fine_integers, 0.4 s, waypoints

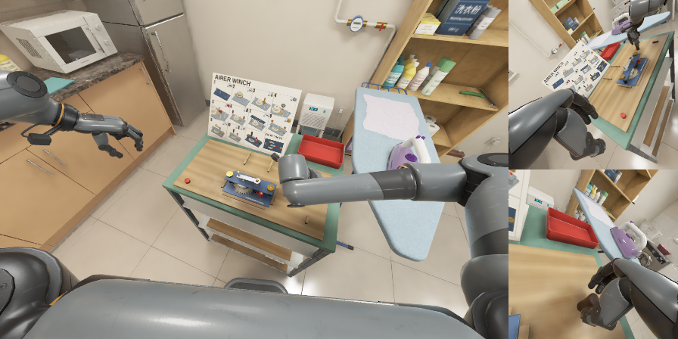R 472 -155 67, -1 0 -100, 50 -86 0, 37, tips 17 20 123, 26 73 125, 6 74 124, -13 41 67. L 462 424 236, 1 1 -100, -70 72 0, 38, tips 16 -20 124, 26 -74 125, 6 -74 124, -13 -40 67. Camera 125 6 615, 61 5 -79, 8 -100 0
47156,-15466,6666,-30309,-8156,73,3697,1702,2007,12344,2591,7322,12511,560,7385,12446,-1313,4051,6669,46241,42408,23569,-11829,29027,65,3783,1628,-1952,12378,2598,-7384,12480,560,-7385,12417,-1309,-4017,6684

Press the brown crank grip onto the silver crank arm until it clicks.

47163,-15526,6300,-30309,-8150,58,3561,1709,2161,12345,2580,7126,12460,560,7229,12447,-1319,4051,6680,46249,42387,23572,-11829,29027,65,3818,1637,-1955,12382,2595,-7320,12419,560,-7469,12412,-1318,-4003,6607
